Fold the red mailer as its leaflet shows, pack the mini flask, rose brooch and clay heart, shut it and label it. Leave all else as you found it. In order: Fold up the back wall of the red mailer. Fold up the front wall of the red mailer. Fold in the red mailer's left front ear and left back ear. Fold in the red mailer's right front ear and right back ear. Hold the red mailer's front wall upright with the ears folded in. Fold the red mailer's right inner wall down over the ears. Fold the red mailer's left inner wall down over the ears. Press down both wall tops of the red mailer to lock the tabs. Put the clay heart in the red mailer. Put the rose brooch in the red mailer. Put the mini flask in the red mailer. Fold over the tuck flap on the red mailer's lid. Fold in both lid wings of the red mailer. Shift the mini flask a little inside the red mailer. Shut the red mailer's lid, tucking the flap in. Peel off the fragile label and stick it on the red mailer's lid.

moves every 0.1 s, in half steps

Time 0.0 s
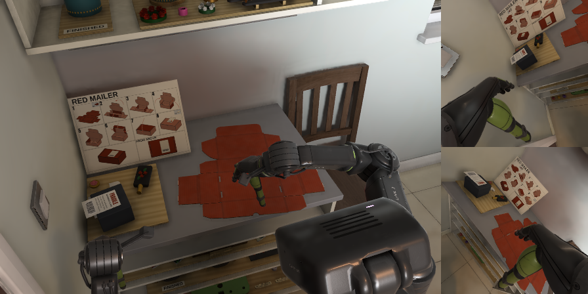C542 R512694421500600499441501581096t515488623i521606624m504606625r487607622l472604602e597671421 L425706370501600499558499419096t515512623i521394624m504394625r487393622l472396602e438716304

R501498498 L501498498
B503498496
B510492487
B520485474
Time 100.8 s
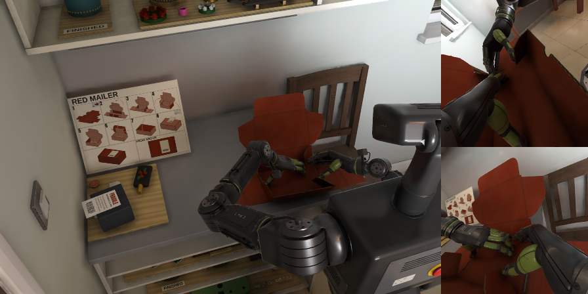C542 R578743488414550486480494598069t515509627i520591627m504595625r487600622l473599605e665742410 L551755483501600502407502464096t515537605i521370607m504369608r487369605l469375583e490705411

Rt500495499i500503500m500501500
Rt500493499i501504500m500502500 Lm499517509
Rt500491499i501504499
Rt500492499i500504499m500502500 Lt500495504
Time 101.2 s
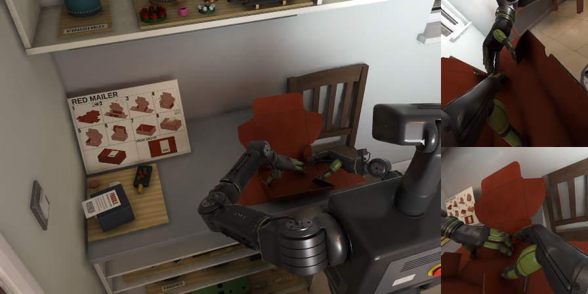C542 R578743488414550486480494598078t515503626i521595627m504597625r487600622l473599605e665742410 L551755483501600503407502464096t515537605i521370607m504369608r487369605l469375583e490705411

Rt500494499
Rt500495499m500502500
R499502502
Ri500502500
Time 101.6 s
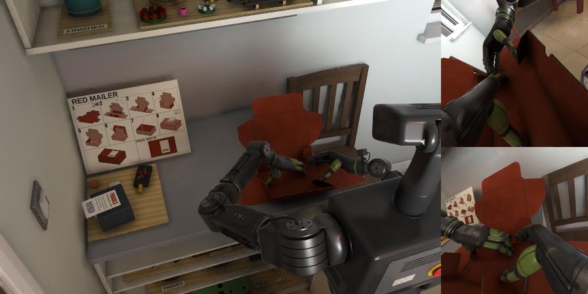C542 R578743488414550486480494598084t515498625i521597626m504598625r487600622l473599605e665742410 L551755483501600503407502464096t515537605i521370607m504369608r487369605l469375583e490705411

R499502502t500497500
Lm499517508
hold
Rt500504500i500498500m500499500
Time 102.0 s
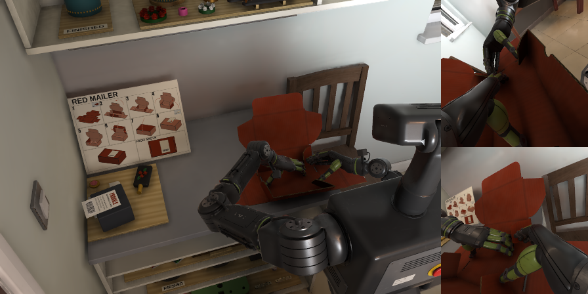C542 R578743488414550486480494598087t515497625i521598626m504598625r487600622l473599605e665742410 L551755483501600503407502464096t515537605i521370607m504369608r487369605l469375583e490705411

Rt500508501i500495500m500498500
R511498505t500519501i500488501m500493500r500492500l500494503
R532496508t501530499i500483501m500490500 Lm500517508
R548494511t502532496i500483500m500490499
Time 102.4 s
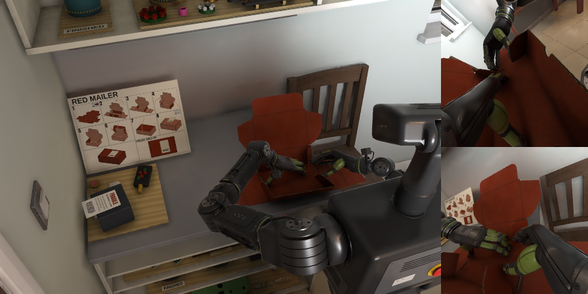C542 R583743489414550486480494598051t516521626i521583627m504590625r487593622l473593608e668741410 L551755483501600503407502464096t515537605i521370607m504369608r487369605l469375583e490705411

R558490513501500498500t502525494i500486498m500491499r500496500l500497501
R553474505505502489500t502526488i500477494m500479497r500487500l500489501
R542452491512504475500t498487501i500496499m500487501r500482500l500484501
R530442483513504466500r500486500 Lm499517507
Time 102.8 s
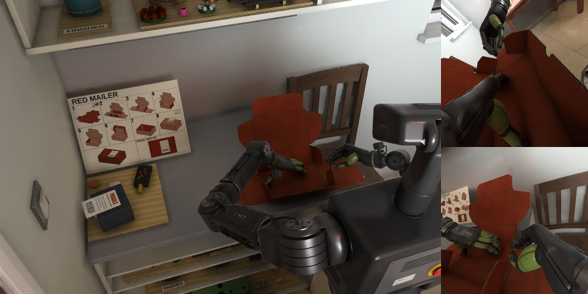C542 R594736488421561491481490598018t516537621i521567624m504572625r487578622l473578610e677737411 L551755483501600503407502464096t515537605i521370607m504369608r487369605l469375583e490705411

R520442481513504466500r500492500
R511458485511504476500
R503480495505502489500
hold
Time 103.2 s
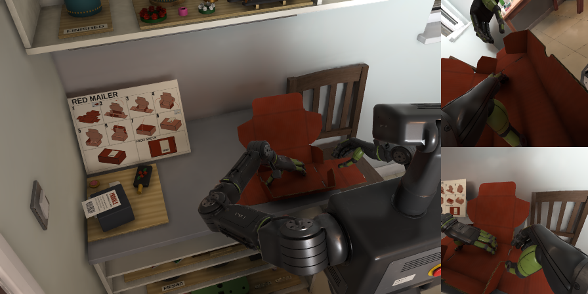C542 R597729486431572497482487597036t515521624i521572625m504573626r487573622l473576609e680734414 L551755483501600502407502464096t515537605i521370607m504370608r487369605l469375583e490705411

hold
R499500502500500500500 L499500502500500500500
hold
R498498499 Lm500511505
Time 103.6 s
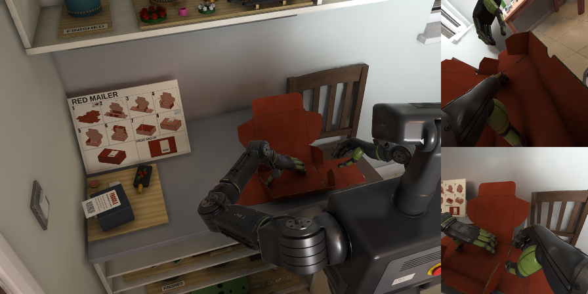C542 R597729486431572496482487597036t515521624i521572625m504573626r487573622l473576609e680734415 L551754484503600504407504464096t515535607i521370607m504379612r487369605l469375583e490705411

Lm500505503
Lm499503502
Lt500498502m499501501
Lm500500501
R497498497501498498500 L497508497t500499501m500498500
Lm500497499
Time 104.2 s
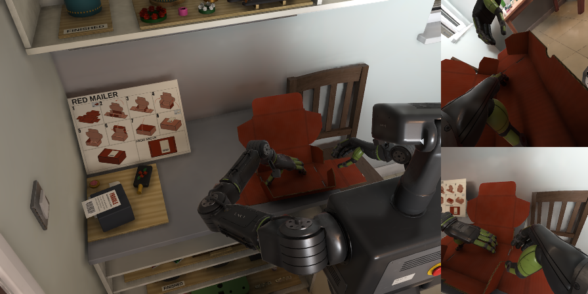C542 R596729486431573496481487597036t515521624i521572625m504573626r487573622l473576609e680734415 L551754484502600503407503464096t515534608i521370607m504378612r487369605l469375583e490705411

R499498497 Lt500499500m500495499
Lt500500499m500495498
Lm500495498
Lt500501500m500496498
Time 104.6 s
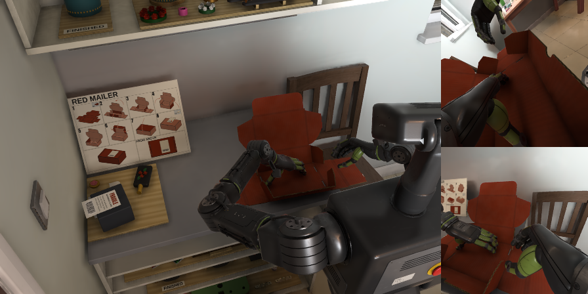C542 R596729486432573496481487597036t515521624i521572625m504573626r487573622l473576609e680734415 L551754484501600503407502464096t515535607i521370607m504373610r487369605l469375583e490705411

Lm500497499
R500498496 Lm500498499
R498496495
hold
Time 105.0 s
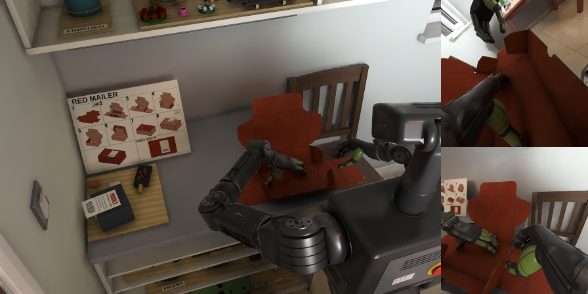C542 R597729486432573496481487597036t515521624i521572625m504573626r487573622l473576609e680734415 L551755484501600502407501464096t515536606i521370607m504369608r487369605l469375583e490705412

Lt501500501
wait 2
Lm500501500
R491496487500500496500 Lt499499500
R473490468496502485500
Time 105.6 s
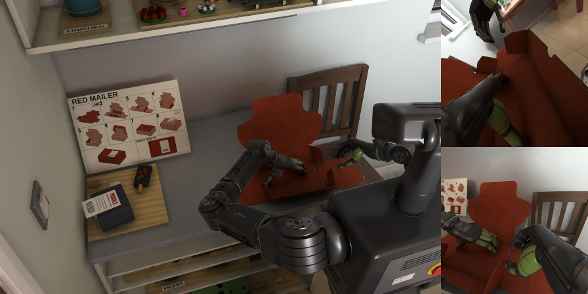C542 R596729485432574496481488597036t515521624i521572625m504573626r487573622l473576609e680734415 L551755484500600502407501464096t515537607i521370607m504369608r487369605l469375583e490705412

R456486451494502475500 Lt500499500
R448484441495500469500
R445484437495500469500 Lt501499500
R447484438493502468500 Lm501501501
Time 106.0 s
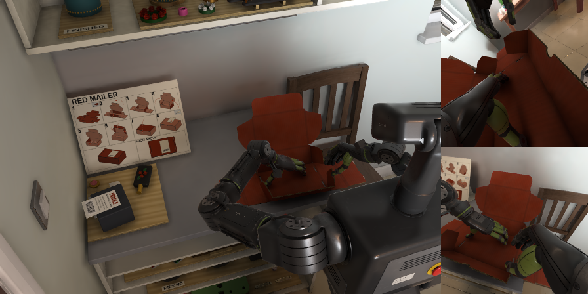C542 R586726473449586493480496598036t515521624i521572625m504573626r487573622l473576609e669734426 L551755484501600502407501464096t515537606i521370607m504369608r487369605l469375583e490705412

R452496442495500473500
R455512450498500481500
R463526461501500489500 Lt501500501m500502501
R472536470
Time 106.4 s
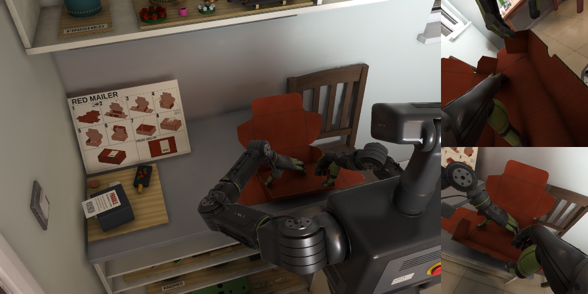C542 R577727463462592491480501598036t515521624i521572625m504573626r487573622l473576609e655735432 L551755484501600502407502464096t515536605i521370607m504369608r487369605l469375583e490705412

R482542481504500500500
R490540493
R496536500
R498534504502498501500
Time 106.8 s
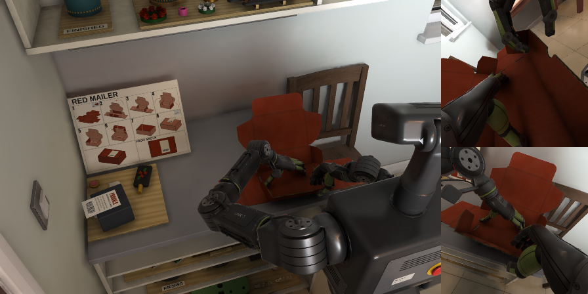C542 R573737460463593493480499598036t515521624i521572625m504573626r487573622l473576609e657738426 L551755484501600502407502464096t515537606i521370607m504370608r487369605l469375583e490705412

R499526502 Lm500501501
R500512500502500501500
hold
hold
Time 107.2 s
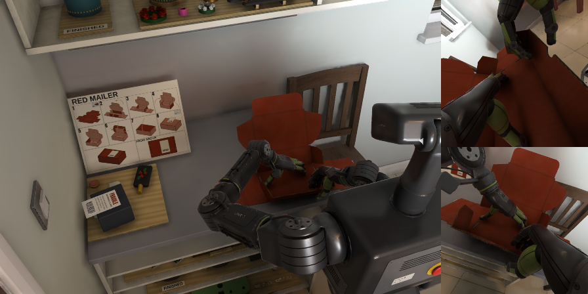C542 R573741460463593494479498598036t515521624i521572625m504573626r487573622l473576609e660738424 L551755484501600502407502464096t515537606i521370607m504370608r487369605l469375583e490705412

hold
R500496504498500499500t500505500i500495500m500494500r500494500l500496500
R499494513496500498500
R495494515496500500500t500505500i500495500m500494500r500494500l500496500
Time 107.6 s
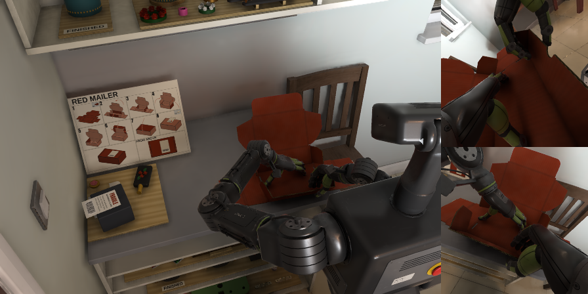C542 R573741462463593493479500598027t515525624i521568625m504568626r487568622l473572609e659738425 L551755484501600502407502464096t515537606i521370607m504370608r487369605l469375583e490705412

R496494514496500500500t500504500i500495500m500494500r500494500l499496500
R498494514496500500500t500504500i500495500m500494500r500494500l499495500
R498496514495500497500t500499500i500495500m500494500r500494500l500495500 Lm499501501
R498496514495500497500i500495500m500494500r500494500l500494500
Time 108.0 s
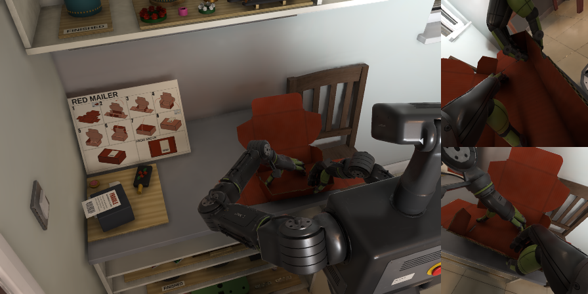C542 R572740465464593489479504598020t515527624i521562625m504561626r487561622l472567609e657737428 L551755484501600502407502464096t515537606i521370607m504370608r487369605l469375583e490705412

R498496514494500499500i500495500m500494500r500494500l500494500
Ri500495500m500494500r500494500l500494500
R499498502i500494500m500494500r500494500l500494500
Ri500494500m500494500r500494500l500494500
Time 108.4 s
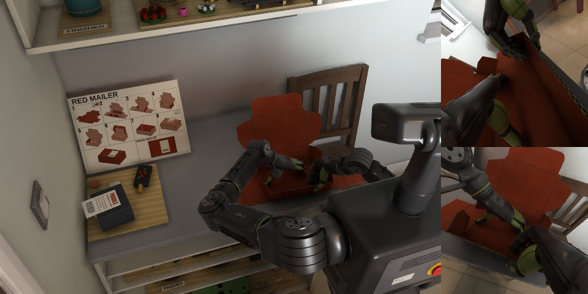C542 R572740467464592486479506598015t515524625i521556626m504554626r487554622l472559609e655736430 L551755484501600503407502464096t515537606i521370607m503370608r487369605l469375583e490705412

Ri500494500m500496499l500494500 Lt500499500m501501500
R500502500t501507499i500498499m500499499r500495499l500492500
R500506500t502518496i500494497m500497498
R501504498t503530490i499489493m500495496r500498500
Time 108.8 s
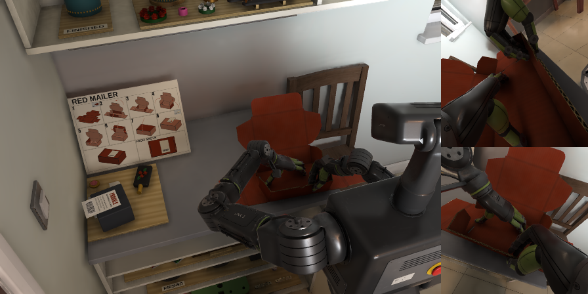C542 R572741467464592486479506598002t516532623i521549624m504550624r487549622l472551610e656737429 L551755484501600503407502464096t515537605i521370607m504370608r487369605l469375583e490705412

Rt504533485i499485492m500492495r501496498 Lt500500501
R501500498t503529487i499489494r502494497
Rt503529487i500487494m501490496r502493496l500498500
R501500498498502499500i500486494
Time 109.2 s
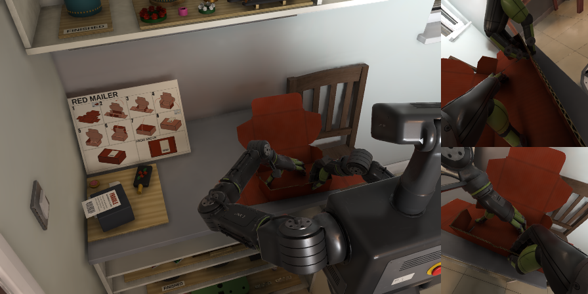C542 R571741467464592487479506598000t515536623i519548623m503549624r488550622l472550610e656737429 L551755484501600502407502464096t515537606i521370607m504370608r487369605l469375583e490705412

Ri500486494r501494497 L499498497
Rt504529486l501498499 L497480497
Rr500495498 L497458497
L499440497501498498500m500499500
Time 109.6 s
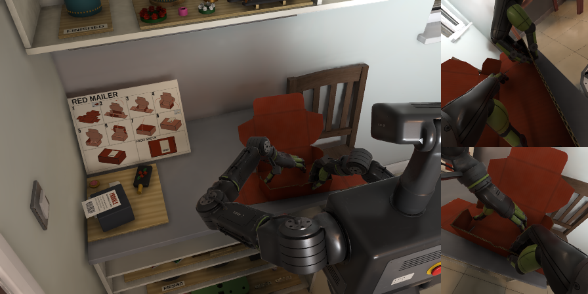C542 R571741467464592486480507598000t516535623i521547624m503548624r488549621l473548609e655737429 L550749484501600502407502464096t515537606i521370607m504370608r487369605l469375583e489703412

L496434494501496498500
L485422489503484495500
L475414482505472489500
L470408479504464486500e449470459
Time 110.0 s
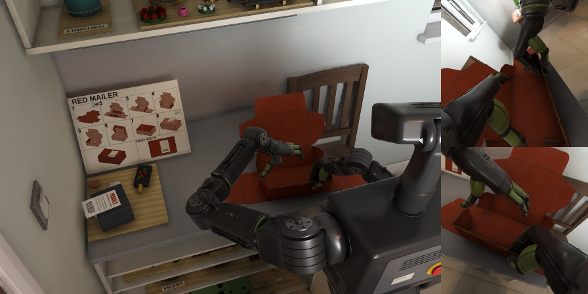C542 R572741467464592486480507598000t516535623i521547624m503548624r487549621l473548609e655737429 L546732481506600506414508450096t515537606i521370607m504369608r487369605l469375583e482698408

L470414479502462486500
L474434486498460486500
L479458493490456484500
L483478499484456486500
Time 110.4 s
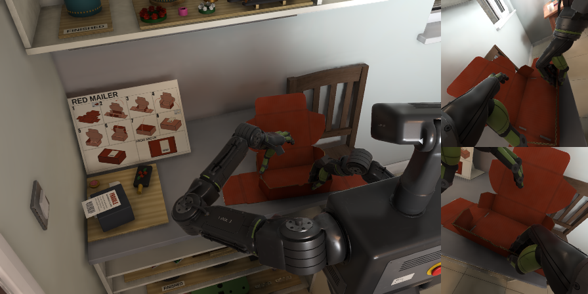C542 R571741467464592486480507598000t516535623i521547624m503548624r487548621l473548609e655736429 L541719479515599505436514425096t515537606i521370607m504369608r487369605l469375583e474693401

L486490502482458487500
L486494502482456487500
L486496502483456485500
L486496502481458485500
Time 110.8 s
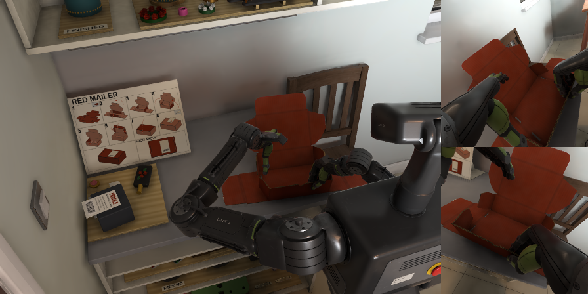C542 R571741467464592486480507598000t516535623i521547624m503548624r487548621l473548609e655736429 L538719479525597497465507406096t515537606i521370607m504369608r487369605l469375583e473693399

Rt502529486m502491494 L485496500480458486500
L485494500482458487500
L486494502482458487500
L486496502482456487500e497492501
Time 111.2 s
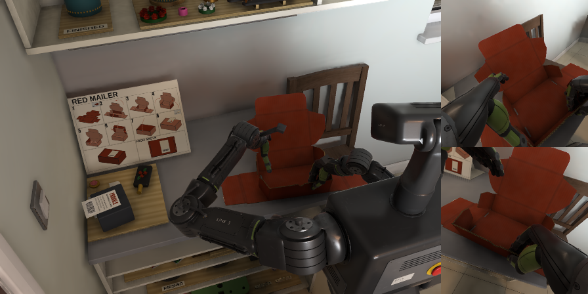C542 R571741467464592486480507598000t516535623i521547624m504548624r487548621l473548609e655736429 L535718480536593493497494400096t515537606i521370607m504369608r487369605l469375583e473693399

L485496500482456487500
L485494500483458485500
L487494500483458485500
L487496499482460487500
